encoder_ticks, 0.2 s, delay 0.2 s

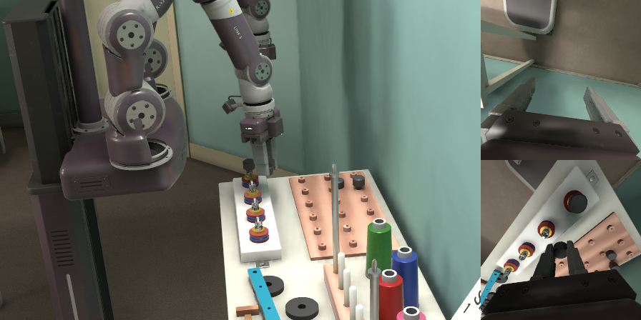R joints -17 1 35 121 -11 21 63, 324 -125 84, 6 -6 -100, 59 81 -1, 25. L joints 23 10 22 114 0 35 -23, 357 315 121, 0 0 -100, 0 100 0, 94. Torso joints 669. Base. Camera 198 -1622 776, 4 91 -41, 99 -8 -7
1856,2057,2441,3430,1920,2290,2766,25,2309,2158,2299,3340,2047,2443,1788,94,669,0,0,2048

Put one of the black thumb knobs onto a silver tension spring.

1794,1963,2499,3523,1631,2232,3148,21,2309,2157,2298,3341,2047,2444,1788,94,668,0,0,2048
